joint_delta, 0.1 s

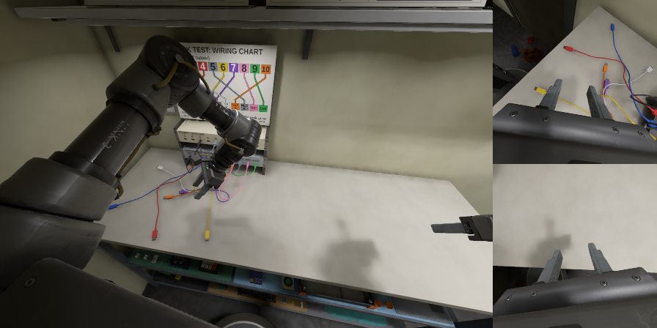R joints 128 71 -124 128 -64 -4 -55, 473 -400 244, 41 14 -90, 34 -94 1, 50. L joints 110 6 -144 97 -78 32 106, 454 303 162, -36 54 -76, 83 56 0, 48. Torso joints 815. Base. Camera 129 23 656, 70 21 -69, 29 -96 0

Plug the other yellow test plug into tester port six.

L458519494435515600611502 B500500500
